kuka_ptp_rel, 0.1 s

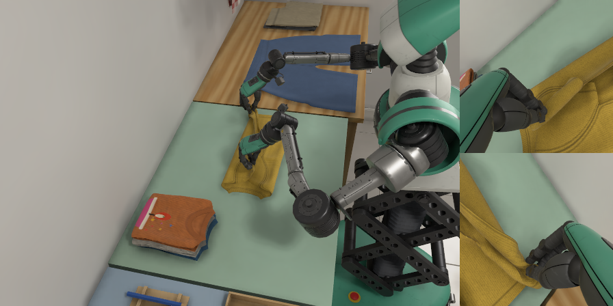R joints 37 49 -31 97 56 -62 -2, 563 -254 44, 0 0 -100, 89 45 0, 0, tips 16 41 125, 23 53 126, 4 50 125, -13 47 122, -28 49 110. L joints 64 36 -74 113 29 -84 72, 495 48 67, 0 -1 -100, -100 0 0, 0, tips 13 -43 125, 21 -49 125, 3 -51 127, -13 -47 122, -28 -49 109. Torso joints 234. Base. Camera 267 1043 1067, 21 -70 -68, -97 -24 -6

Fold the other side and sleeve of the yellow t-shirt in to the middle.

R: PTP_REL {A1 0.07, A2 0.12, A3 -0.09, A4 -0.80, A5 2.04, A6 0.09, A7 -3.55}
L: PTP_REL {A1 -0.56, A2 0.09, A3 -0.32, A4 0.15, A5 -0.69, A6 0.25, A7 0.36}
